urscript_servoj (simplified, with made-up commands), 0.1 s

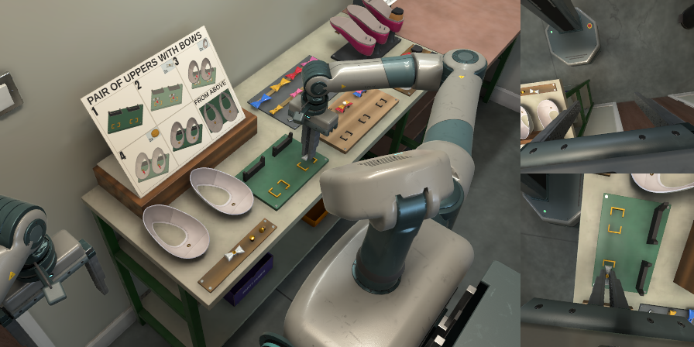R joints 87 77 -92 120 -93 86 -47, 468 -445 59, 0 1 -100, 100 0 0, 10. L joints 115 61 -87 126 -65 103 -112, 438 307 280, 0 0 -100, 0 100 0, 128. Torso joints 637. Base. Camera -54 382 1072, 43 -50 -75, -76 -65 0
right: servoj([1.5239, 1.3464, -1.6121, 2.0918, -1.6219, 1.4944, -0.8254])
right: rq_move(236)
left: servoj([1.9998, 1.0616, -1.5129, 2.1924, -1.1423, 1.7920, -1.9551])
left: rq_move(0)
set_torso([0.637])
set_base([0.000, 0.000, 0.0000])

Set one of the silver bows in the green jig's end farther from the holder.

right: servoj([1.5389, 1.3429, -1.6699, 2.0856, -1.6449, 1.4578, -0.8235])
right: rq_move(255)
set_base([0.000, 0.000, -0.0005])
